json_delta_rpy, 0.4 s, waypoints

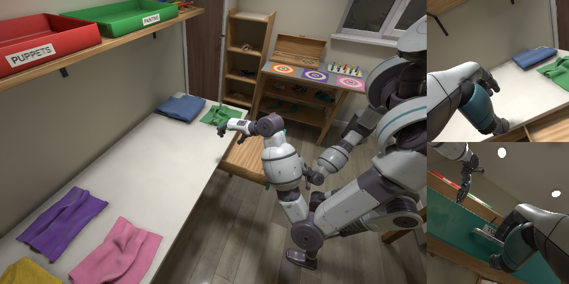R 388 -136 710, 99 1 -12, 13 -3 99, 42, tips 21 27 153, 30 90 154, 5 89 154. L 664 122 994, 26 -18 -95, -97 0 -26, 70, tips 21 -13 153, 30 -103 155, 6 -103 154. Base. Camera 459 843 1649, 28 -68 -68, -91 -42 4

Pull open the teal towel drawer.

{"right": {"position": {"x": -29.2, "y": -5.6, "z": 6.3}, "rotation": {"roll": -0.8, "pitch": 0.5, "yaw": 0.0}, "grip": 0.42, "thumb": {"thumb_x": 0.0, "thumb_y": -4.7, "thumb_z": 0.0}, "index": {"index_x": 0.0, "index_y": 5.4, "index_z": 0.0}, "middle": {"middle_x": 0.0, "middle_y": 4.8, "middle_z": 0.0}}, "left": {"position": {"x": 1.9, "y": -2.4, "z": -0.1}, "grip": 0.58, "thumb": {"thumb_x": 0.0, "thumb_y": -1.0, "thumb_z": 0.0}, "index": {"index_x": -0.1, "index_y": 0.0, "index_z": 0.0}, "middle": {"middle_x": 0.0, "middle_y": -0.2, "middle_z": 0.0}}}
